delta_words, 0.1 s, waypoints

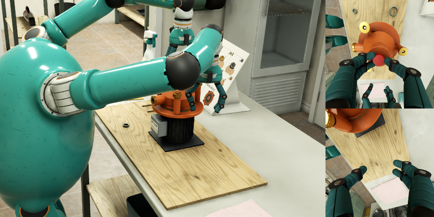R 158 588 1309, 0 100 -1, 100 0 6, 59, tips 0 -39 145, 12 38 147, -12 37 147. L 81 522 1481, 0 100 0, 93 0 38, 18, tips 0 18 144, 12 -17 146, -12 -17 146. Base. Camera 813, 2 42 91, 100 -4 0

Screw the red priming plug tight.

R down 1 near 1 open 1t500500500i500501500m500500500 L cw 50 close 15t500478490i500517493m500517494 B500500500
